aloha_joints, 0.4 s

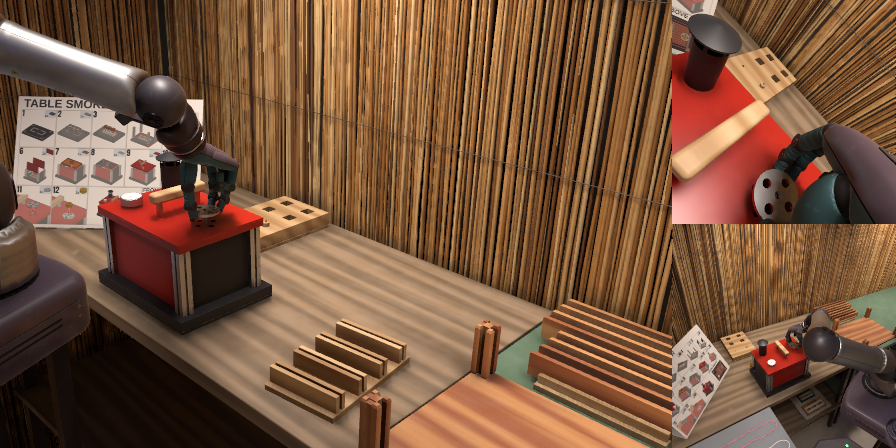R joints -56 61 -84 124 106 56 -76, 497 -30 192, -1 0 -100, 100 -8 -1, 43, tips 16 14 124, 24 72 125, 6 72 125, -10 42 56, -22 42 51. Torso joints 787. Base. Camera -473 -705 654, 84 37 -39, 41 -91 2
[-0.974, 1.072, -1.470, 2.162, 1.853, 0.970, -1.329, 0.44, 0.016, 0.014, 0.124, 0.024, 0.072, 0.125, 0.006, 0.072, 0.125, -0.010, 0.042, 0.056, -0.022, 0.042, 0.051, 0.787, 0.000, 0.000, 0.000]

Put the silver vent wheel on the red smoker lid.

[-0.959, 1.091, -1.434, 2.167, 1.900, 0.963, -1.358, 0.29, 0.016, 0.032, 0.121, 0.023, 0.062, 0.123, 0.006, 0.063, 0.122, -0.011, 0.042, 0.056, -0.021, 0.041, 0.052, 0.787, 0.000, 0.000, 0.000]
